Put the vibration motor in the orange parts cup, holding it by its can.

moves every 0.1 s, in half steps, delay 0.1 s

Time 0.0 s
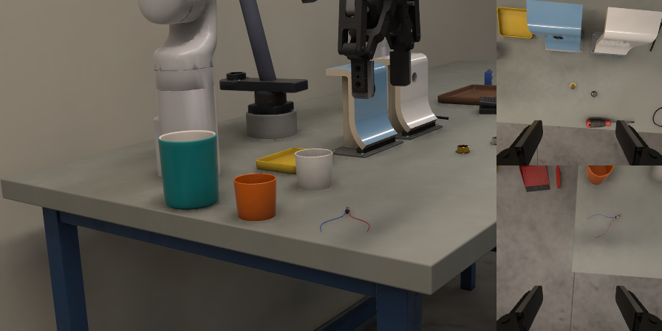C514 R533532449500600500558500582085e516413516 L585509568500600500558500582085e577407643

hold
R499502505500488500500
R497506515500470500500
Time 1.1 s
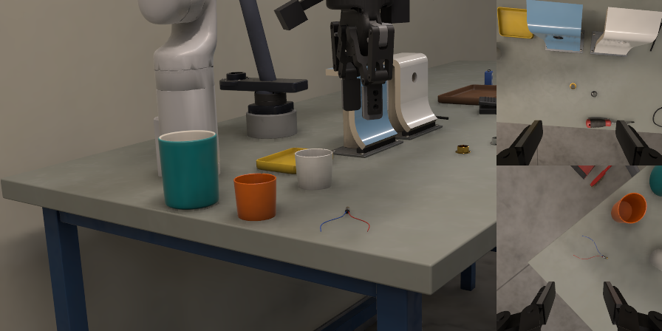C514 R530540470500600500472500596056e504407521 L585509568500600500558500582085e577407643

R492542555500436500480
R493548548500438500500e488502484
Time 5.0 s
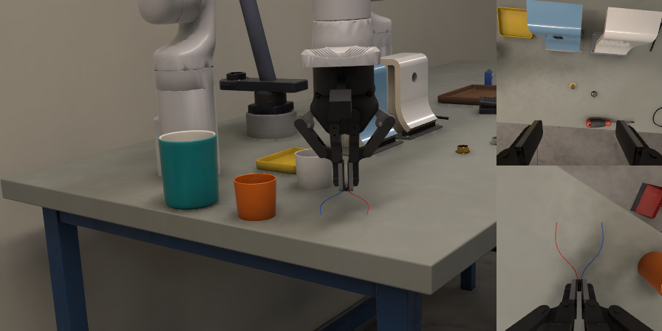C514 R527562485500600500402500517005e502411507 L585509568500600500558500582085e577407643

R416462506
R398490507
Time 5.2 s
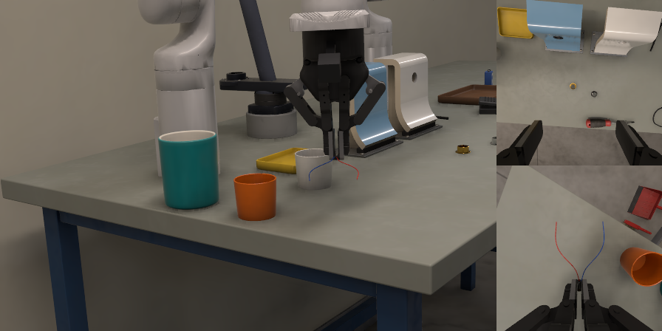C514 R522553485500600499402500517005e493406515 L585509568500600500558500582085e577407643

R400504506
R419514507
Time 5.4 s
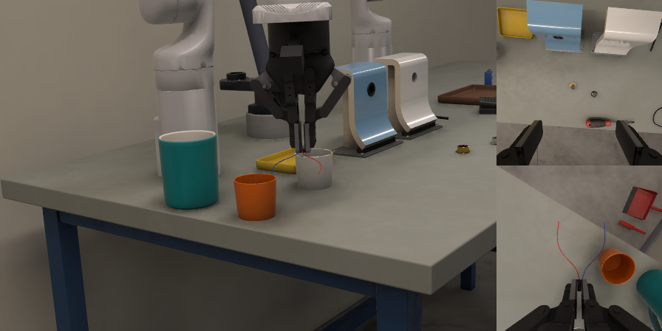C514 R511552486500600499402500517005e487404518 L585509568500600500558500582085e577407643

R445518504
R471514502
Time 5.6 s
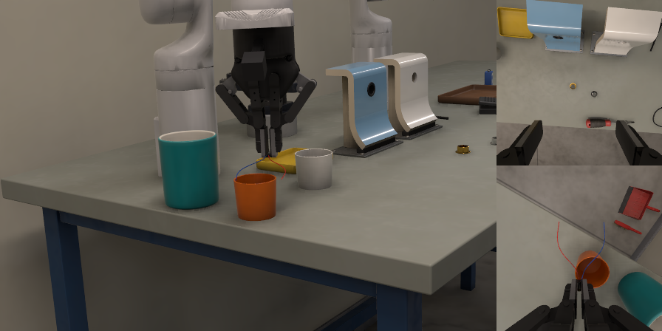C514 R502553487501600500402501517005e483403518 L585509568500600500558500582085e577407643

hold
hold
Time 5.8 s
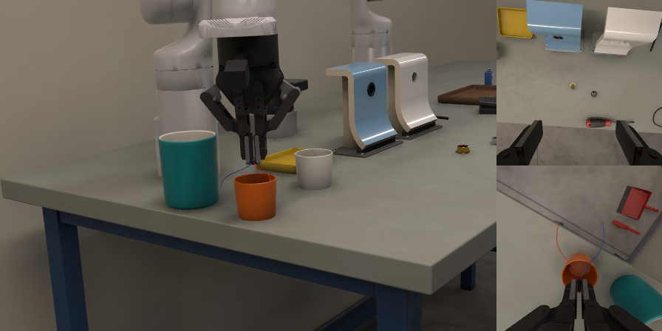C514 R498555487501600500402501517005e482404516 L585509568500600500558500582085e577407643

hold
hold
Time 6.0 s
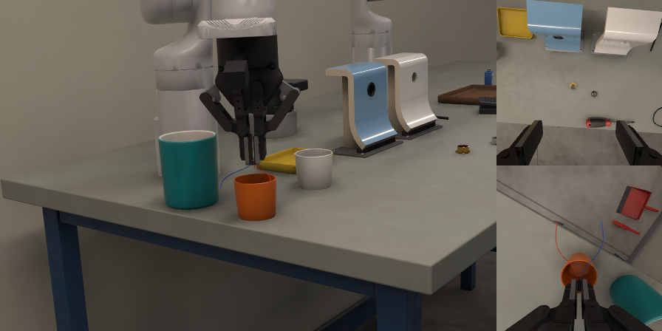C514 R498555487500600500402500518005e482404516 L585509568500600500558500582085e577407643

hold
R500518500
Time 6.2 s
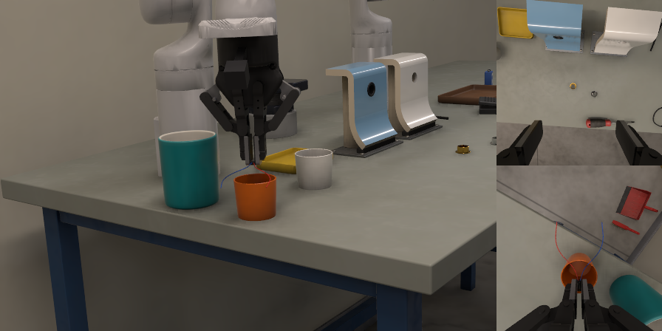C514 R498555487500600500402500518005e482404516 L585509568500600500558500582085e577407643

R500536500
R498546501
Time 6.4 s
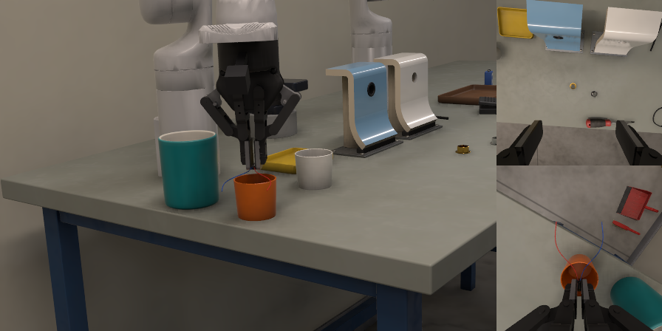C514 R498556487500600500402500518005e483404515 L585509568500600500558500582085e577407643

R500544500
R501542502
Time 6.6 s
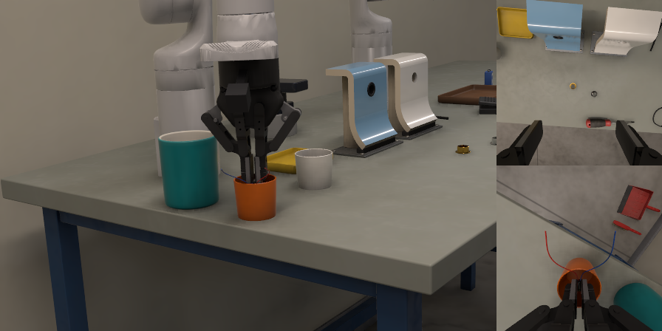C514 R498563487500600500402500518005e485407508 L585509568500600500558500582085e577407643

R502536499
R500522500
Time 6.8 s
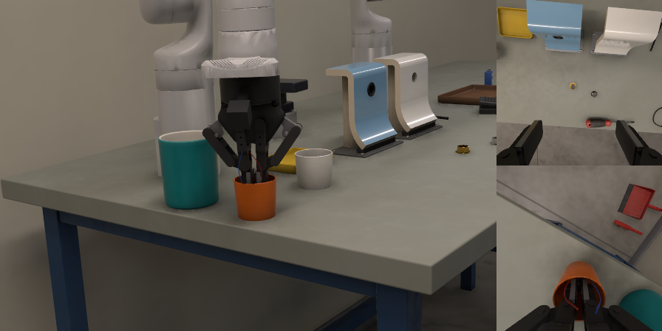C514 R498566487500600500402500518005e488410503 L585509568500600500558500582085e577407643

hold
hold
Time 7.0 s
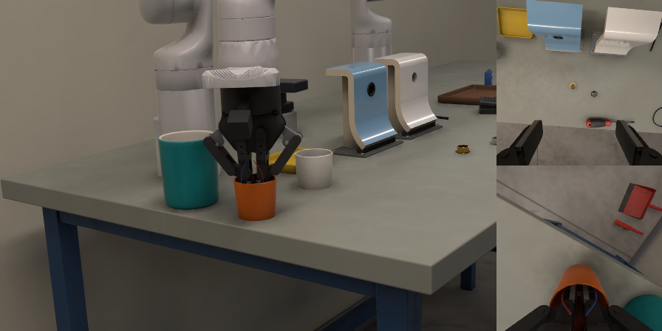C514 R498569487500600500402500518005e490412499 L585509568500600500558500582085e577407643

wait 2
R500500500500500500507
hold
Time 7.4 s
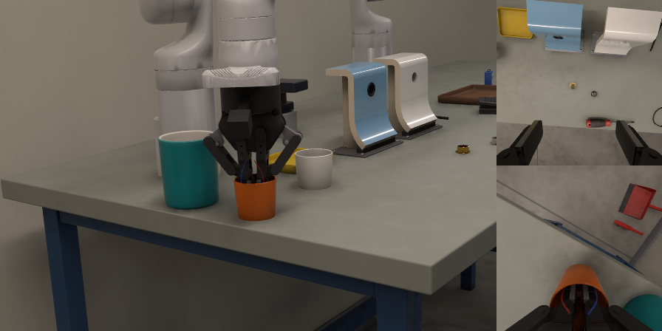C514 R498569487500600500402500518005e490412499 L585509568500600500558500582085e577407643

hold
hold
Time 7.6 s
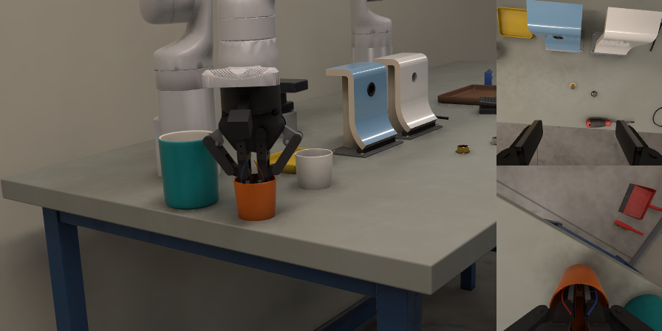C514 R498569487500600500402500518013e490412499 L585509568500600500558500582085e577407643

R500494500
R500478500
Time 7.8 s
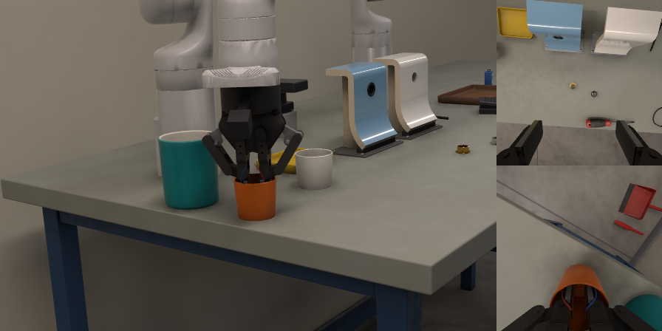C514 R498569487500600500402500518013e490412499 L585509568500600500558500582085e577407643

R499460498e468474546
R500440500
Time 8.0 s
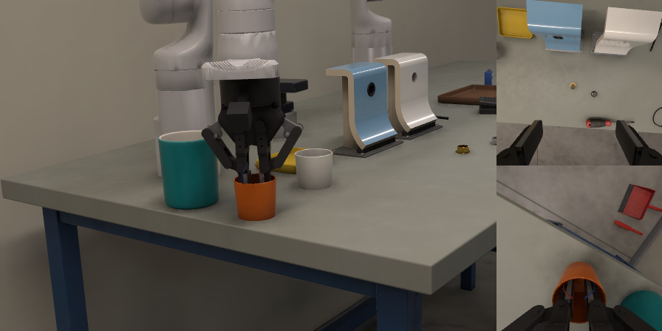C514 R498566487500600500402500518013e489410502 L585509568500600500558500582085e577407643

R502424499500500500537
R501410497
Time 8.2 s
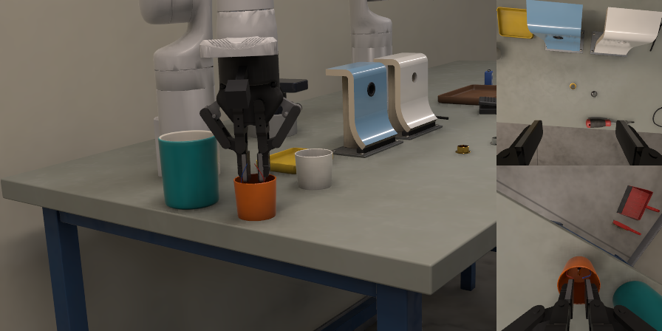C514 R498560487500600500402500517013e484406510 L585509568500600500558500582085e577407643

R499410498
R500426500
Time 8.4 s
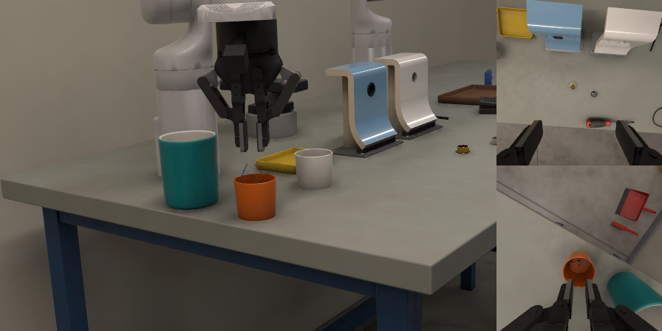C514 R498548487500600499402500518023e479402521 L585509568500600500558500582085e577407643

R501452502
R503478501
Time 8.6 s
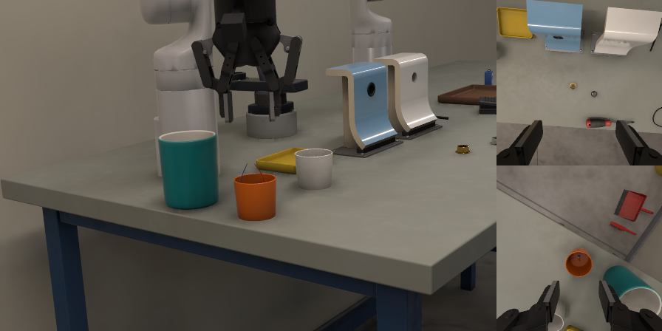C514 R498542487500600499402500517050e476400531 L585509568500600500558500582085e577407643

hold
hold
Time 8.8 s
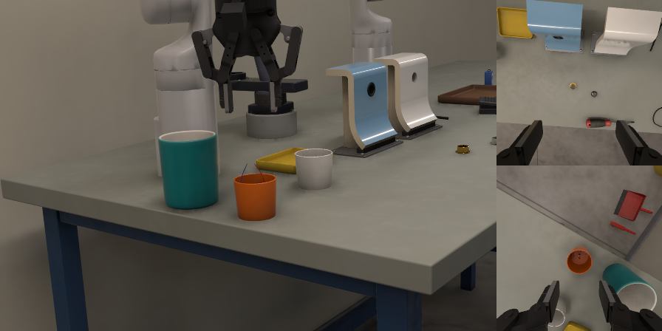C514 R498539487500600499402500518050e475400534 L585509568500600500558500582085e577407643

hold
hold
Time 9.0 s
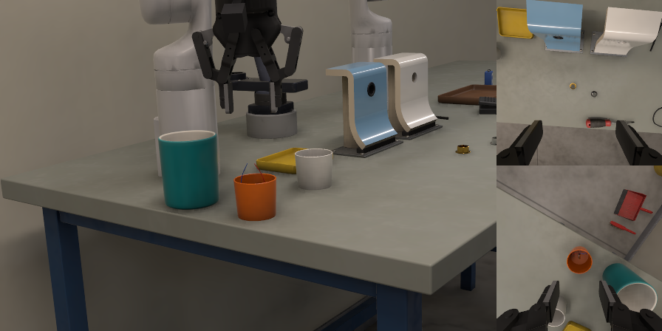C514 R499539487500600500402500517050e476400534 L585509568500600500558500582085e577407643

hold
hold
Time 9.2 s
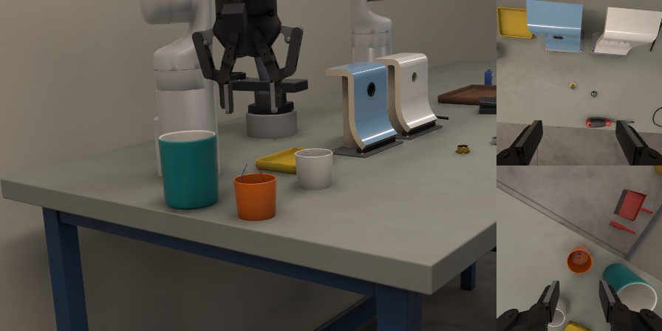C514 R499539487500600500402500517050e476400534 L585509568500600500558500582085e577407643

hold
hold
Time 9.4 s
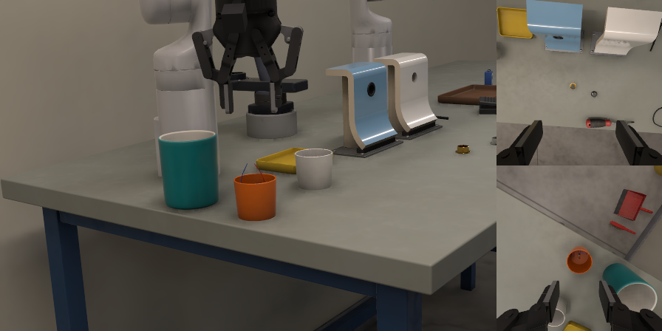C514 R499539487500600500402500518050e476400534 L585509568500600500558500582085e577407643

hold
hold
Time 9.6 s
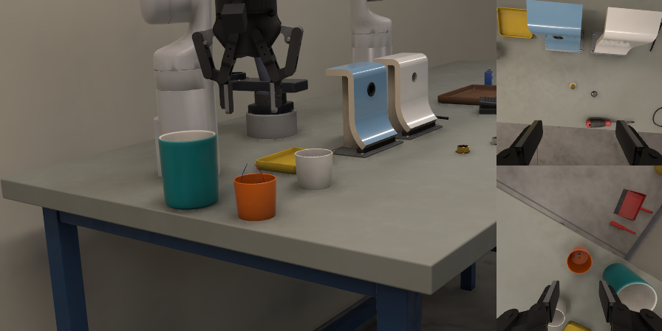C514 R499539487500600500402500517050e476400534 L585509568500600500558500582085e577407643

done
